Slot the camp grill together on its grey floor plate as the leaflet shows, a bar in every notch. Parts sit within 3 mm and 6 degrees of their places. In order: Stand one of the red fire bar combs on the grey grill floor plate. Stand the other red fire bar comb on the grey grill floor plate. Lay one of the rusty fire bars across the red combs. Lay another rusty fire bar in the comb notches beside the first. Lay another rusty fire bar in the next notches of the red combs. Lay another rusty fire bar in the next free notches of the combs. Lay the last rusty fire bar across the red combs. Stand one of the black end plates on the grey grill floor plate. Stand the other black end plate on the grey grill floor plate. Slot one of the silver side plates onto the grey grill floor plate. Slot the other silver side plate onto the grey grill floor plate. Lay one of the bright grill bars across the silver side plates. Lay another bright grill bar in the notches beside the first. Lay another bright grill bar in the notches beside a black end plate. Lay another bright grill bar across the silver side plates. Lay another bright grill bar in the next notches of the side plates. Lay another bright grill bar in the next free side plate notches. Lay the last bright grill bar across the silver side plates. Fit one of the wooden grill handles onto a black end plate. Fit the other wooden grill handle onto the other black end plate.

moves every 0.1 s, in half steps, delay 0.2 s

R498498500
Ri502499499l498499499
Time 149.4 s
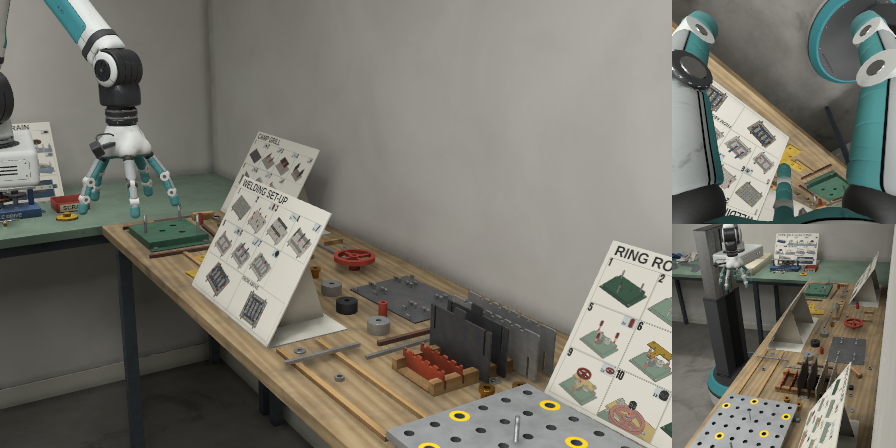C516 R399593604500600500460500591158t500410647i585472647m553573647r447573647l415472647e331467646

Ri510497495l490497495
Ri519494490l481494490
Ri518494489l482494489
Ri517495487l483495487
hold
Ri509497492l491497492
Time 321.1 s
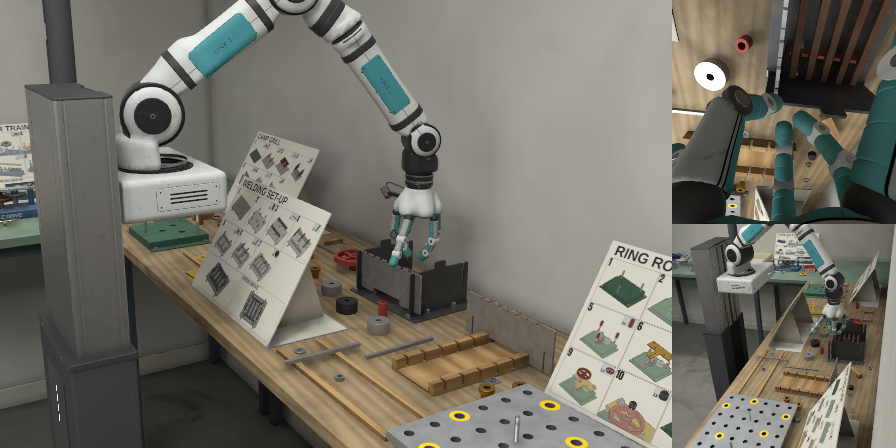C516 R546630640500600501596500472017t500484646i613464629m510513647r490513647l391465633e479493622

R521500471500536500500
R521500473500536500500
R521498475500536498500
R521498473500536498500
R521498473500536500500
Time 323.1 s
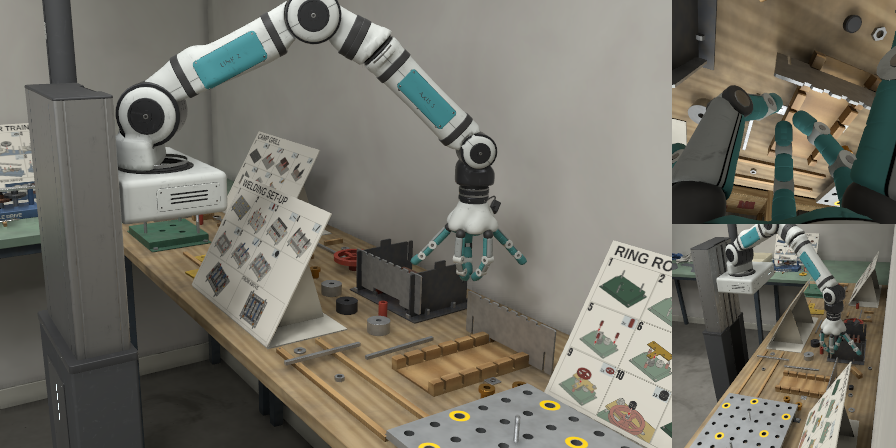C516 R571631611500600500490500401017t500484646i613464629m510513647r490513647l391465633e490506608

R521498473500536500500
R521498475500536500500
R519498475500536500500
R519500473500536500500
R521498473500536498500
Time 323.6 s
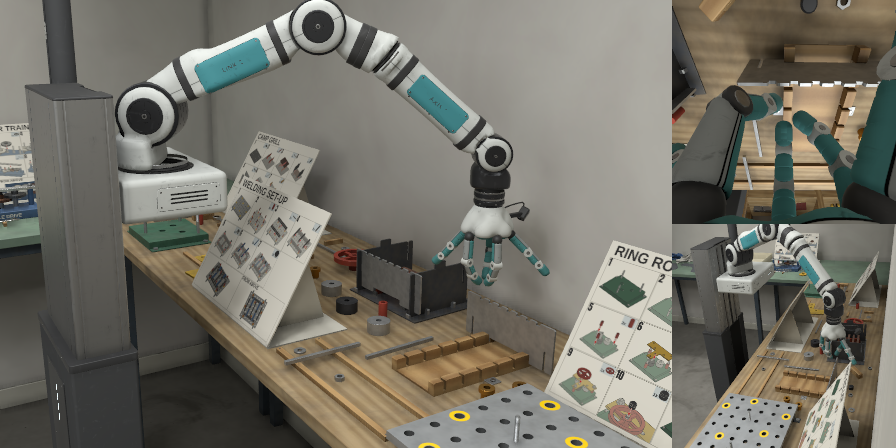C516 R577631603500600500453500411017t500484646i613464629m510513647r490513647l391465633e493511605

R521500473500536498500
R519498475500536500500
R519498475500536500500
R519498477500534500500
R515498478500530500500
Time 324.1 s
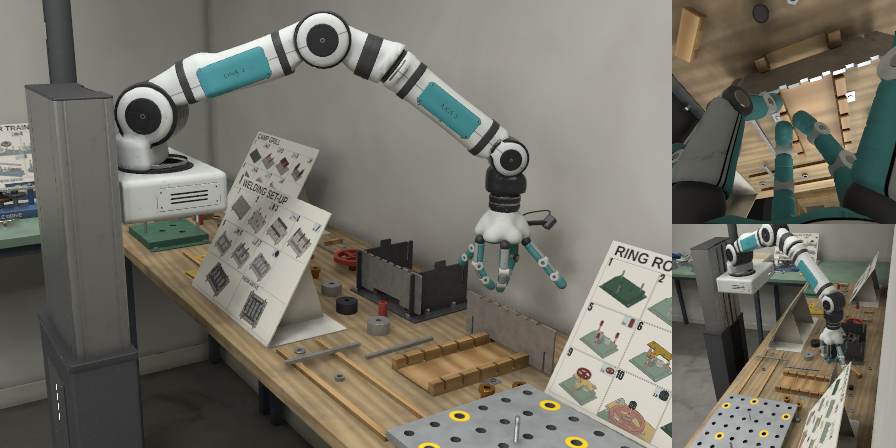C516 R583631596500600500426500433017t500484646i613464629m510513647r490513647l391465633e495518601

R512498482500522500500
R507498489500516498500
R503498496
R500496500498502500500
hold
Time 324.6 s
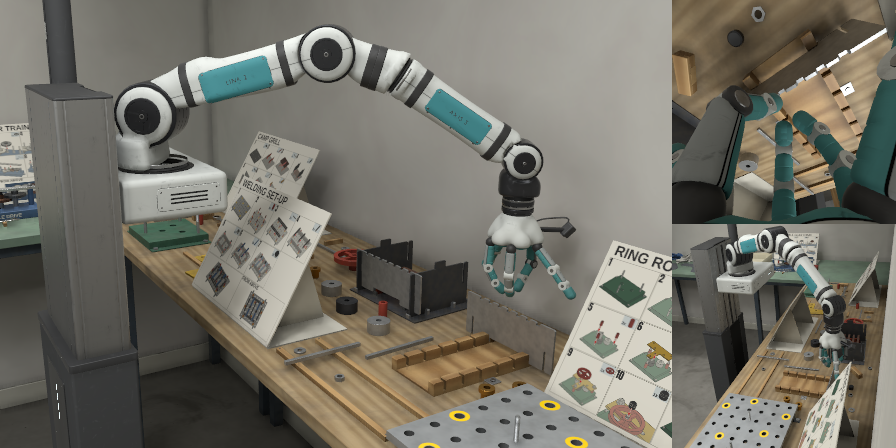C516 R587632592500600500415500448017t500484646i613464629m510513647r490513647l391465633e496522599

R496498501
hold
hold
R496496502
hold
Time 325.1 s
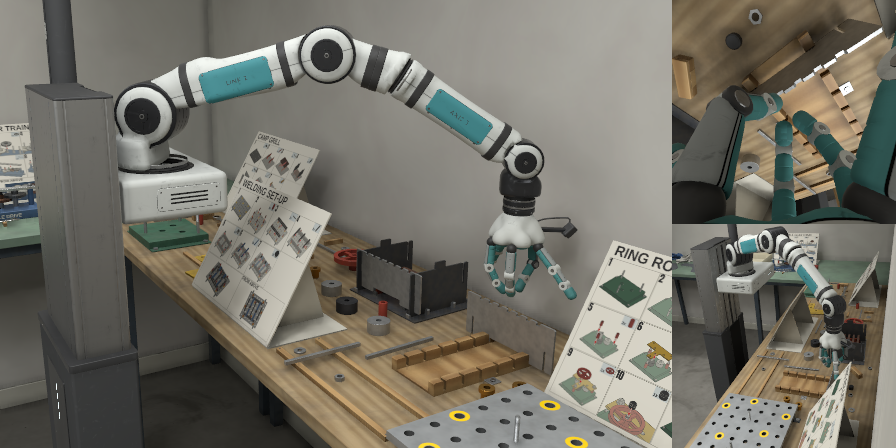C516 R587632592500600499415499448017t500484646i613464629m510513647r490513647l391465633e497522599

hold
R496498501
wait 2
R496506501505500493500
R494514501509500489500
R492524501512500482500
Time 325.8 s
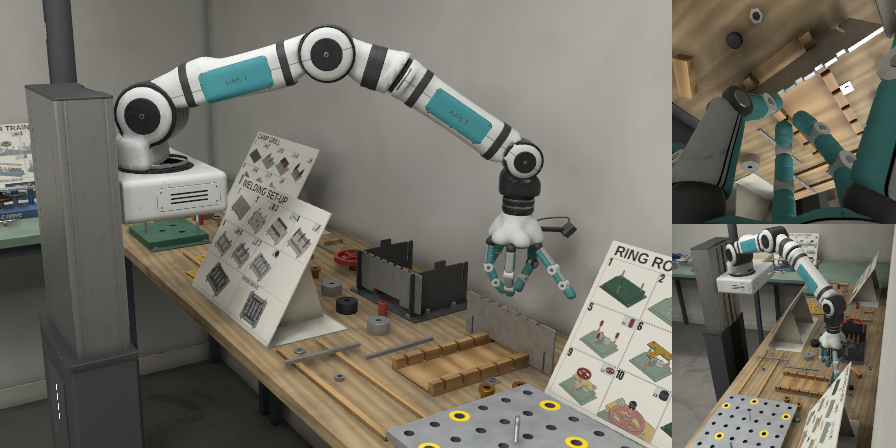C516 R587632592501600501415501448017t500484646i613464629m510513647r490513647l391465633e496521599

R492534503514500480500
R494542501510500485500
R496544501505500491500
R498538500501500496500
R498526500
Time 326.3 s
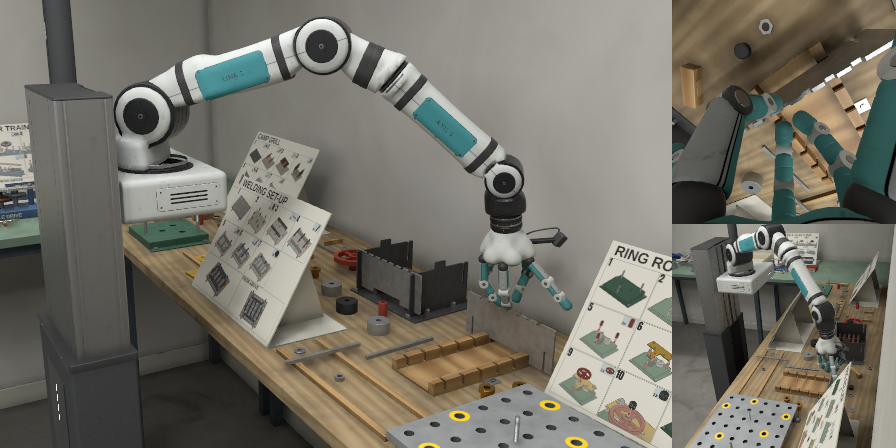C516 R586642593514599509416517449017t500484646i613464629m510513647r490513647l391465633e496520596

R496512501
R496502501
hold
Rt500501500m499498500r501498500l496498496
Rt500504500m497496500r503496500
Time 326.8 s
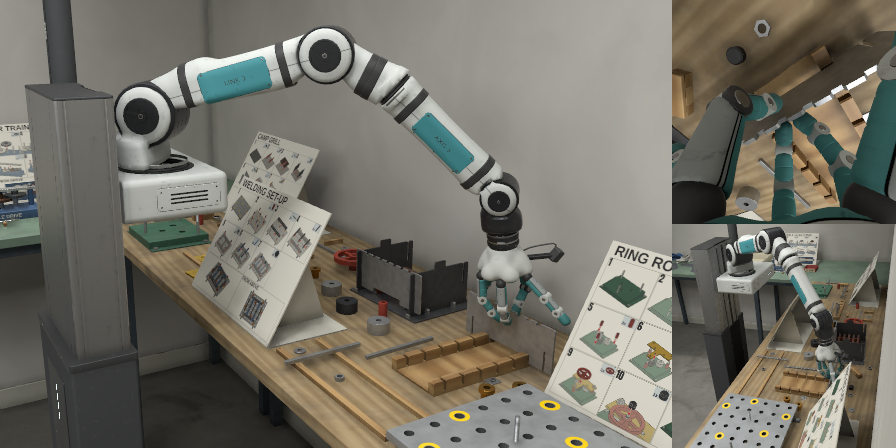C516 R586646593515598509416518449017t500484646i613464629m510513647r490513647l391465633e496522596

Rm497496500r504496500
Rt500504500m496495499r504495499l497499497
Rt500504500m496495499r504495499
Rt500504500r504495500
Rm495495502r505495502
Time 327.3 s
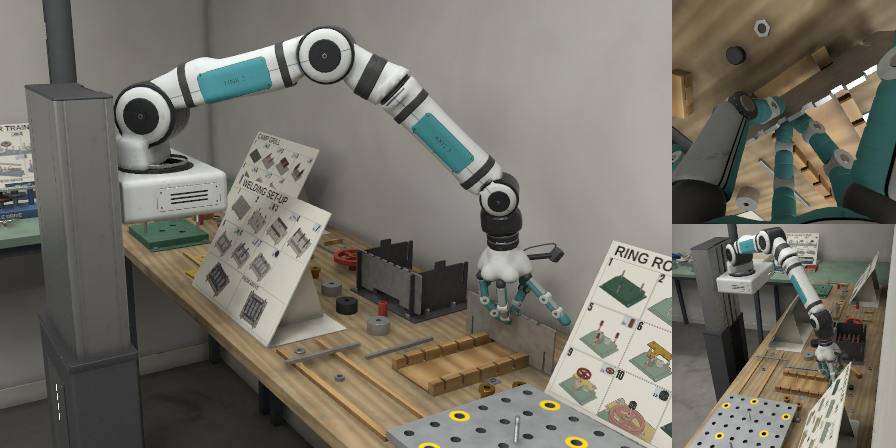C516 R586646593515598509416518449006t500489647i613464629m507508647r493508647l390464631e496522596

Rt500506496m495495496r505495495l498500498
Rt500519486i496501503m488485485r512484484l501500500
Rt500530475i494502505m482477474r518476473l503501503
Rt500531474i494502505m481476474r519475474l505502504
Ri494502505l505502504
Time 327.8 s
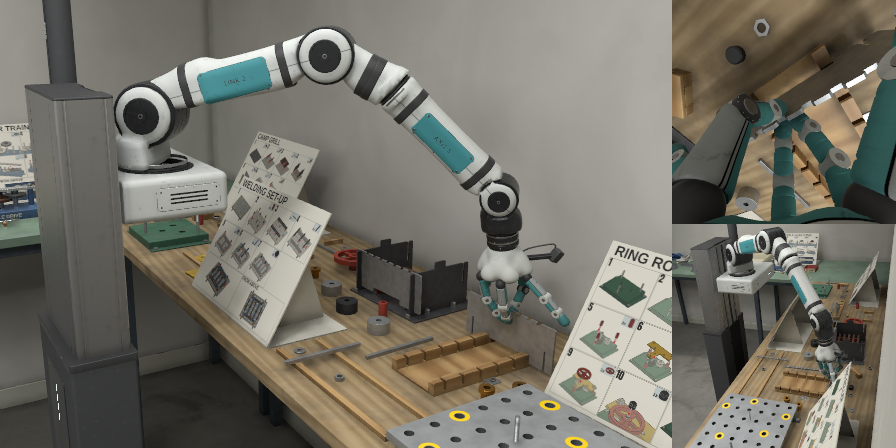C516 R586647593515598509416517449000t500492645i608465633m506506646r495506647l393465635e496522596

Ri494502505l505502504
Ri494502504l506502504
Ri494502504l504501503
R498492502i493502504r518476476
R498484502i493502504l502501501
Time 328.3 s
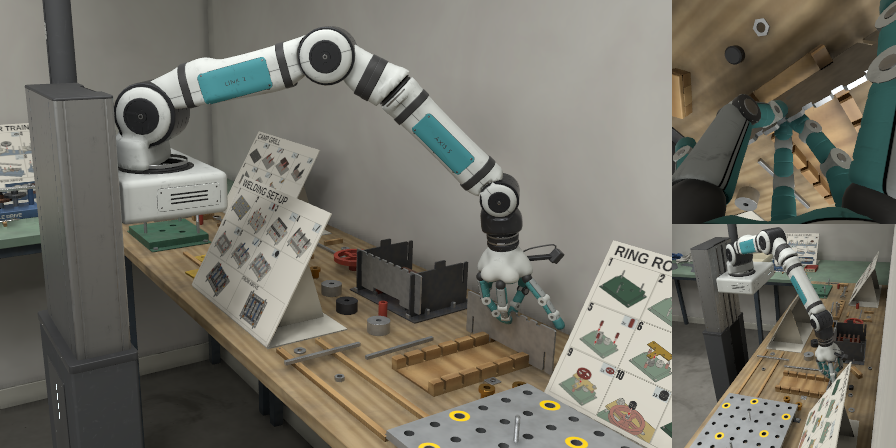C516 R586647593515599509416517449000t500492645i599468640m506506646r495506647l400468640e496522596

R498476500i493502504l501500500
R498462500i493502503
R498446500l503501501
R498430500l505502503
R498418502i499500501l506502503
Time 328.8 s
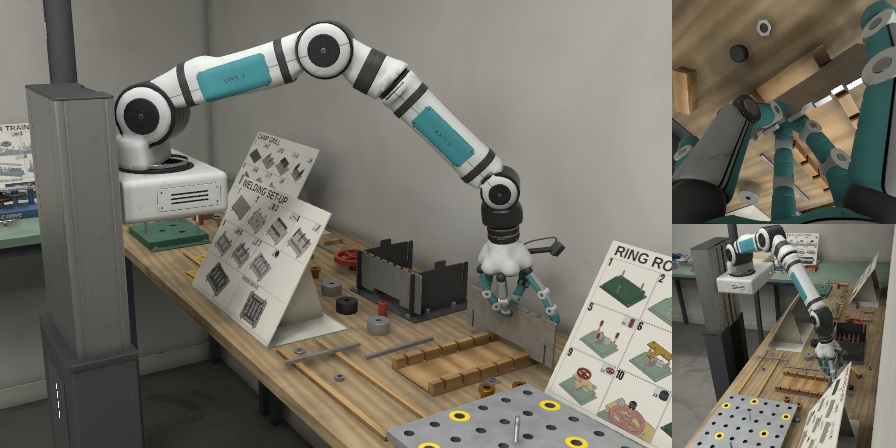C516 R586640593515598509416517449000t500493645i590471644m506506646r495506647l403468641e495518597

R499410504l505502503
R505404509
R515406520500498500500t500528476l503501501
R522412529500496500500
R527426537
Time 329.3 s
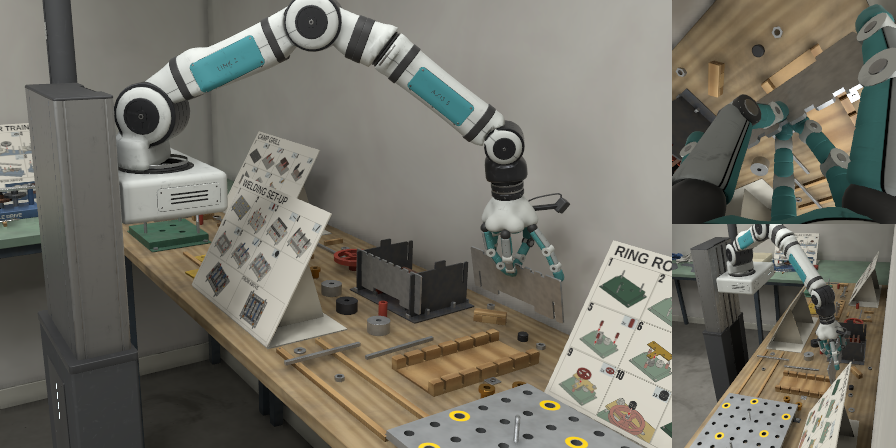C516 R589615596515598509417518448000t500493644i589471645m505506646r495506647l410471645e490506598

R529440537502498500500
R522458531502496500500
R517470522
R508482513
hold
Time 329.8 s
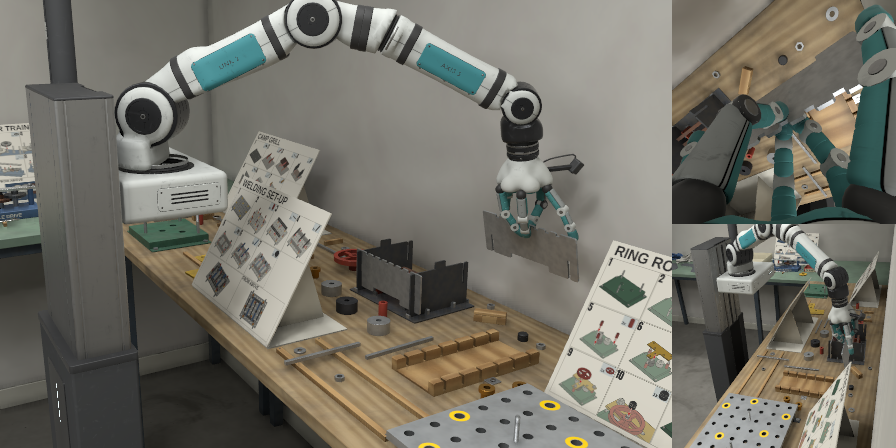C516 R595604604514598510418518446000t500493644i589471645m505506646r495506647l411471645e490507602

hold
hold
hold
B500506500
B500516500
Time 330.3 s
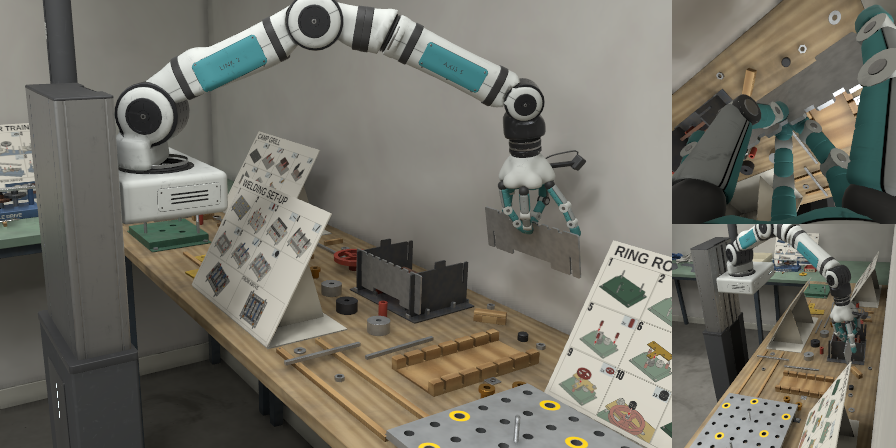C516 R596604604515598510418518446000t500493644i589471645m505506646r495506647l411471645e490507602

B500528500
B500538501
B500547501
B500555500
B500561500
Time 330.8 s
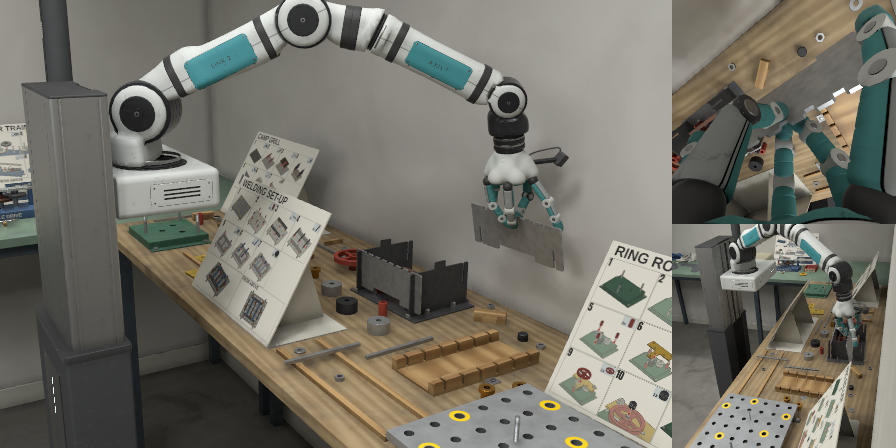C516 R586604621515598510418518446000t500493644i589471645m505506646r495506647l411471645e482507617

B500564501
B500566501
B500566500
B500563500
B500559501
